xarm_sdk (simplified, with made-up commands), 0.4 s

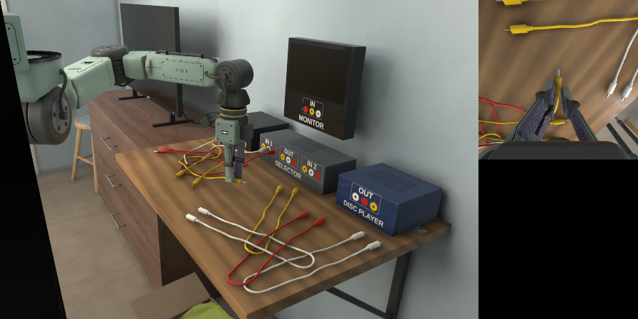R 638 -47 53, -2 -2 -100, -87 -50 3, 11. Base. Camera 148 -783 458, 53 76 -38, 83 -56 2
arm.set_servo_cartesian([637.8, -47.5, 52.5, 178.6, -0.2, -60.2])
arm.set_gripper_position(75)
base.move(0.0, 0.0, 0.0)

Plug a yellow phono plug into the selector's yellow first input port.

arm.set_servo_cartesian([684.4, 6.5, 99.2, 170.0, -0.3, -38.1])
arm.set_gripper_position(0)
